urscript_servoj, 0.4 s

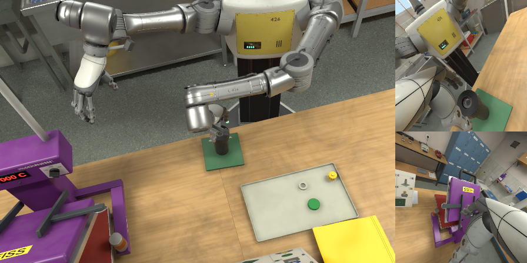R joints 101 78 -48 65 -113 106 -150, 629 -480 504, 0 0 -100, 87 -50 0, 104, tips 9 -10 133, 25 112 135, 7 113 135, -11 113 131. L joints 104 2 -71 58 131 -110 -114, 507 -179 171, 0 0 -100, 95 -31 0, 82, tips 11 -2 134, 26 -100 136, 6 -100 136, -11 -44 71. Torso joints 725. Camera 1267 -87 1321, -54 -12 -83, -4 99 -12
servoj([1.7652, 1.3699, -0.8457, 1.1334, -1.9666, 1.8530, -2.6117]) # right
rq_move(0) # right
set_thumb([0.009, -0.010, 0.133]) # right
set_index([0.025, 0.112, 0.135]) # right
set_middle([0.007, 0.113, 0.135]) # right
set_ring([-0.011, 0.113, 0.131]) # right
servoj([1.8117, 0.0333, -1.2432, 1.0080, 2.2837, -1.9255, -1.9930]) # left
rq_move(53) # left
set_thumb([0.011, -0.002, 0.134]) # left
set_index([0.026, -0.100, 0.136]) # left
set_middle([0.006, -0.100, 0.136]) # left
set_ring([-0.011, -0.044, 0.071]) # left
set_torso([0.725])

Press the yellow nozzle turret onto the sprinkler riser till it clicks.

servoj([1.7651, 1.3696, -0.8458, 1.1326, -1.9669, 1.8525, -2.6122]) # right
servoj([1.8279, 0.0344, -1.2223, 0.9947, 2.2916, -1.9496, -1.9841]) # left
rq_move(54) # left
set_middle([0.006, -0.101, 0.136]) # left
set_ring([-0.011, -0.043, 0.071]) # left
